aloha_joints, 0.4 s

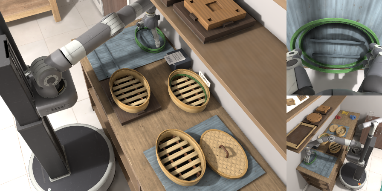R joints -11 72 43 46 -68 87 -78, 736 333 870, 1 0 -100, -7 100 0, 152, tips 0 -110 164, 30 108 166, 0 111 164, -30 108 166. Torso joints 753. Base. Camera 148 -1014 2134, 23 57 -79, 93 -37 0
[-0.187, 1.256, 0.749, 0.799, -1.186, 1.513, -1.363, 1.00, 0.000, -0.110, 0.164, 0.030, 0.108, 0.166, 0.000, 0.111, 0.164, -0.030, 0.108, 0.166, 0.753, 0.000, 0.000, 0.000]

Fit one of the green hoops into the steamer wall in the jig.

[0.013, 1.065, 0.835, 1.172, -1.176, 1.421, -1.243, 1.00, 0.000, -0.123, 0.154, 0.030, 0.118, 0.159, 0.000, 0.111, 0.164, -0.030, 0.119, 0.159, 0.752, 0.000, 0.000, 0.000]
